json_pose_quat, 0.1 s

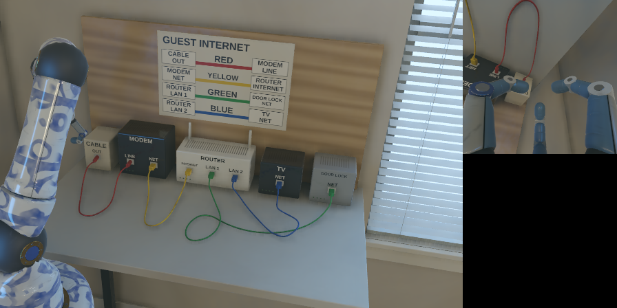R 560 149 199, 33 8 -94, 3 99 10, 40, tips 0 -28 132, 24 14 132, -24 14 133. Base. Camera -616 -497 848, 87 12 -47, 16 -99 4
{"arm": {"position": [0.560, 0.149, 0.199], "rotation": [0.165, 0.024, 0.985, 0.046], "gripper": 0.040, "thumb": [0.000, -0.028, 0.132], "index": [0.024, 0.014, 0.132], "middle": [-0.024, 0.014, 0.133]}, "base": [0.000, 0.000, 0.000]}

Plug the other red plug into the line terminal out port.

{"arm": {"position": [0.552, 0.149, 0.205], "rotation": [0.145, 0.026, 0.988, 0.052], "gripper": 0.039}}
